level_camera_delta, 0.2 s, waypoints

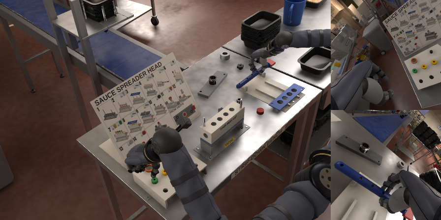R 341 1003 1380, 0 100 -1, -69 1 73, 16, tips 15 32 124, 24 63 125, 6 63 125, -10 40 61, -21 40 55. L -126 821 675, 0 100 0, 79 0 -61, 14, tips 15 -26 124, 15 -67 125, 6 -43 75, -10 -40 66, -21 -39 60. Base. Camera 1070, -6 66 75, 100 9 0

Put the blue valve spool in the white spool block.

R495472454498500498485t502520493i498488496m500490495r500501497l501500499 L500500499500500500499t500499500i500500500m500500500r500500500l499500500 B500500500
